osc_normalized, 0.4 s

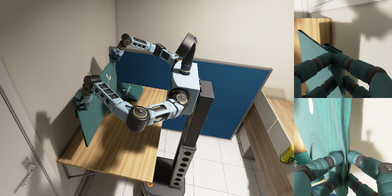R 626 -313 557, 52 -1 -86, 86 -1 52, 2, tips 17 -6 130, 19 12 131, -19 8 132, -19 -9 132. L 636 292 557, 52 -1 -86, 86 -1 52, 0, tips 18 -5 127, 19 -20 129, -19 -12 132, -19 4 131. Base. Camera 166 992 1259, 8 -78 -62, -98 -17 8

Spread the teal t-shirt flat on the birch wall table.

[0.469, -0.009, -0.067, -0.007, -0.185, -0.011, 1.00, 0.000, 0.000, 0.000, 0.000, 0.000, 0.000, 0.000, 0.000, 0.000, 0.000, 0.000, 0.000, 0.467, -0.006, -0.066, 0.006, -0.178, -0.002, 1.00, 0.000, 0.000, 0.000, 0.000, 0.000, 0.000, 0.000, 0.000, 0.000, 0.000, 0.000, 0.000, 0.000, 0.000, 0.000]
